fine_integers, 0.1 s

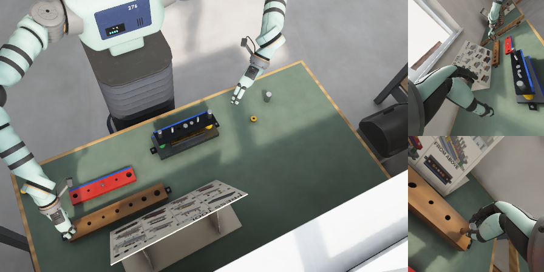R 594 -421 70, -1 0 -100, 100 0 -1, 13, tips 12 26 105, 20 52 105, 5 52 105. L 470 249 264, 4 -17 -99, -59 79 -16, 69, tips 13 2 105, 20 -80 105, 5 -81 105. Base. Camera 976 -177 1229, -39 23 -89, 44 90 4
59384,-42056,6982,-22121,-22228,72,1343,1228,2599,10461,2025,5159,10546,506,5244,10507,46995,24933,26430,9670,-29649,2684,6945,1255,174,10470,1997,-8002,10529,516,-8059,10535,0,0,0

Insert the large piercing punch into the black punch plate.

59215,-41673,10704,-22118,-22229,80,12,1272,3426,10252,1936,4629,10409,499,4950,10442,46976,24945,26445,9669,-29647,2694,6933,1241,257,10493,1998,-8096,10535,513,-8040,10535,11,4,0
